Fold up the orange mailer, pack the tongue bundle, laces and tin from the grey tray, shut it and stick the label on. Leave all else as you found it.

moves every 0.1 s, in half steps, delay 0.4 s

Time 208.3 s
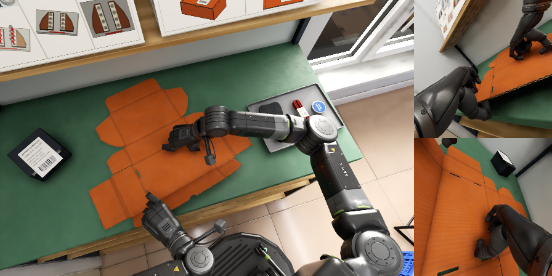C567 R484699321499600501400499499030t515516607i516578608m506543574r490540566l478539560e585665321 L469686272465586538558552437029t516483607i516422608m506456574r490460566l479461559e432633208

Rt500499502 L481478530510500509500e505484502
L478484533506500506500t501500499
L477490538506500504500
L476498540
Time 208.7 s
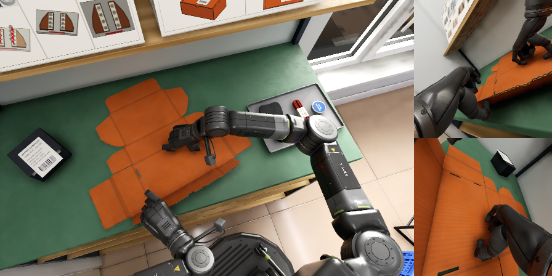C567 R484699320499600501400499499030t515516607i516578608m506543574r490540566l478539560e585665321 L468683275460581543554559440029t516483607i516422608m506456574r490460566l479461559e433633209

L476504540499498498500
Rt500498502 L474510541494500494500e502498499
L474518539487500488500
L474526539483500483500t501501499
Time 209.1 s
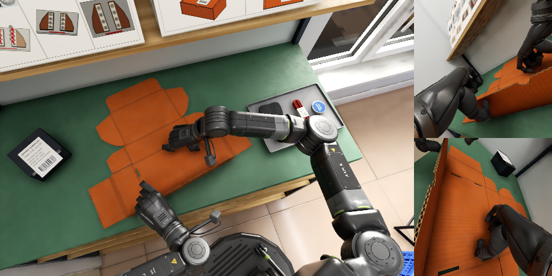C567 R484699320499600501400499499029t514516607i516578608m506543574r490540566l478539560e585665321 L464680281456576547551564443029t516483607i516422608m506456574r490460566l479461559e433631209

L476530534482500481500
L485522522487500488500
L496508506494500494500
L509492484492500494500t501502500
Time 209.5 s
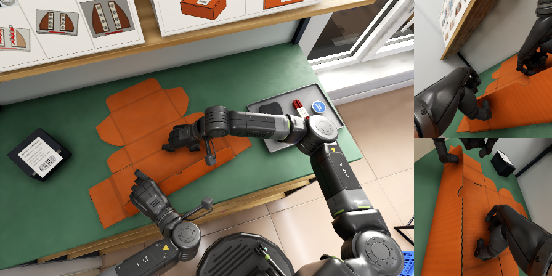C567 R484699320499600501400499499029t514516607i516578608m506543574r490540566l478539560e585665321 L459682289460581543555558440028t516483606i516422608m506456574r490460566l479461559e433630208

L519484465488500490500t501502500e498476482
L527488452481500483500e498472477
L529498445477498478500t500502500
L528510448475498477500
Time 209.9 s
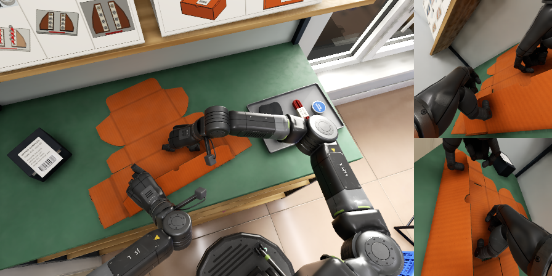C567 R484699320499600501400499499029t514516607i516578608m506543574r490540566l478539560e585665321 L458685291467587536559549436028t516483606i516422608m506456574r490460566l479461559e432631207

L522516456475504479500
L508514469485516486500t499500500
L495510480492526494500t499499500
L488506485497532497500
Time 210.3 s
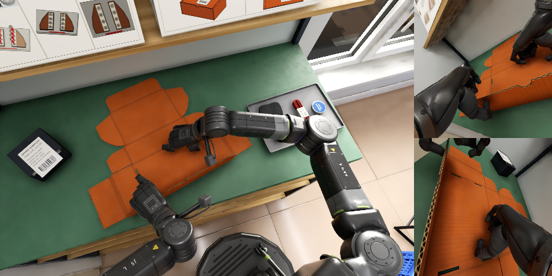C567 R484699320499600501400499499029t514516607i516578608m506543574r490540566l478539560e585666321 L464683281478595524564533431030t517484607i516422608m506456574r490460566l479461559e432627203

L488506485497534499500e482508432
L488506485497536499500
L489504487497534499500
L489506487499534498500
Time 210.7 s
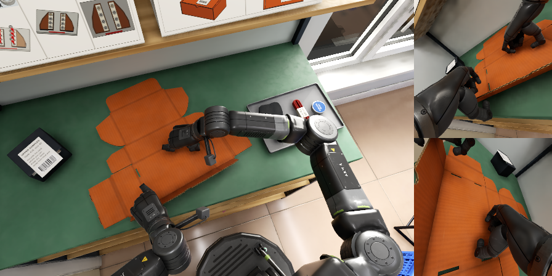C567 R484699320499600501400499499029t514516607i516578608m506543574r490540566l478539560e585666321 L466686274488598516557521420030t516484607i516422608m506456574r490460566l479461559e429628195

L488506485499534498500
Ri500500501 L488506485497534499500
L489504487497534499500
L489506487497534499500
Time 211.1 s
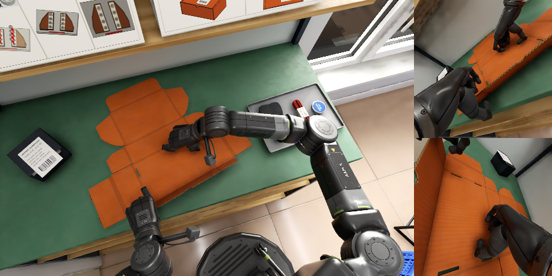C567 R484699320499600501400499499029t514516607i516578608m506543574r490540566l478539560e585665321 L464687271493598517536519408029t516484607i516422608m506456574r490460566l479461559e426631182

L490506489500530500500e500500460
L494504494500518500500e503498478
hold
Rt500498503
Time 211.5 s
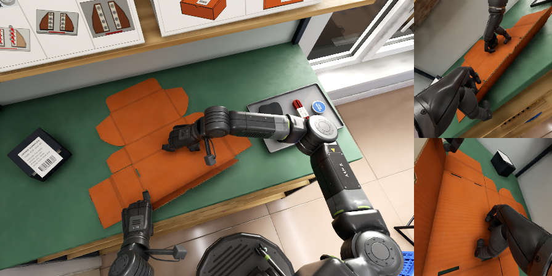C567 R484699320499600501400499499029t514516607i516578608m506543574r490540566l478539560e585665321 L463688267498598517512518402029t516484607i516422608m506456574r490460566l479461559e425634170

hold
hold
L483498512500504500500
L459492527499506498500
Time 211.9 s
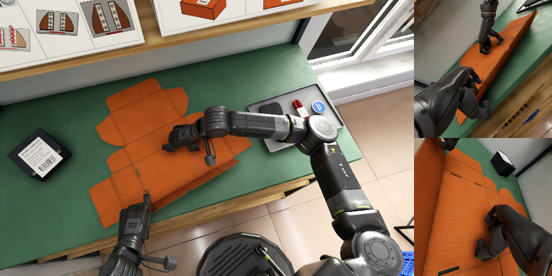C567 R484699320499600501400499499029t514516607i516578608m506543574r490540566l478539560e585665321 L462688266500598518501518402029t516484607i516422608m506456574r490460566l479461559e425634165

L453488540497512499500
L467488546498520501500
L486488550500524500500
L497488550500526500500
L507490550500526500500
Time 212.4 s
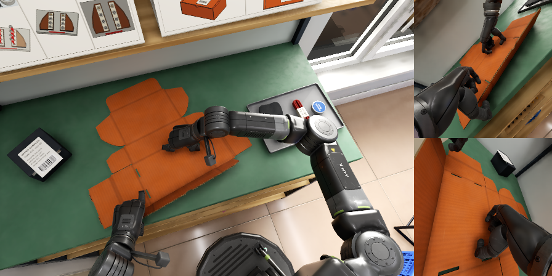C567 R484699320499600502400499499029t514516607i516578608m506543574r490540566l478539560e585665321 L457687269501598517499517402029t516484607i516422608m506456574r490460566l479461559e425634165

L516492552500526500500e502494552
Ri500501501 L526494548502526499500
L534496541502526499500t500500499
Ri500501500 L542500534500526500500
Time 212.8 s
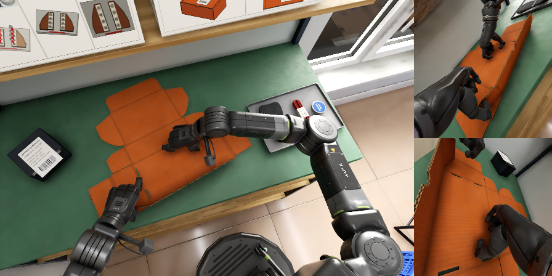C567 R484699320499600502400499499029t514516607i516578608m506543574r490540566l478539560e585665321 L454685278503599516482517403030t516484607i516422608m506456574r490460566l479461559e425632172

L546502528500526500500
L549506519500524500500t501500499
L552508509500524500500
L552512498500526500500e504506524
